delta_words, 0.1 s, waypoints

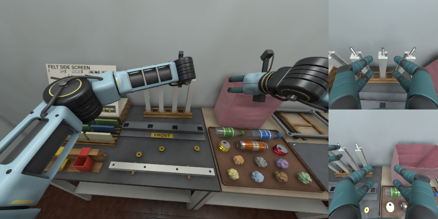R 288 236 393, 3 55 84, 100 0 -3, 45, tips 19 -30 131, 19 31 131, -19 31 131, -19 -31 131. L 69 281 539, 3 55 83, 100 0 -4, 44, tips 19 30 131, 19 -30 131, -19 -30 131, -19 30 131. Base. Head 4 42. Camera 596, 0 68 74, 100 0 0

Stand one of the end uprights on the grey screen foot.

R right 1 down 1 ccw 1 open 1t500500500i500501500m500501500r500499500 L down 22 away 7 tipaway 0 open 1t500500500i500500500m500500500r500500500 B500500500 E503500
